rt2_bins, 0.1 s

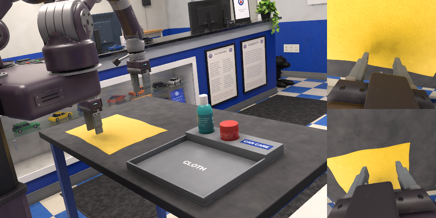R 516 5 151, 0 0 -100, -27 -96 0, 66. L 338 120 41, 1 -1 -100, -25 -97 0, 60. Base. Camera -454 -845 451, 76 59 -29, 58 -81 -12

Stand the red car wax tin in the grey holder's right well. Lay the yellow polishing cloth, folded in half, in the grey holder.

0 128 138 112 128 127 129 92 127 131 123 128 128 128 92 128 128 128
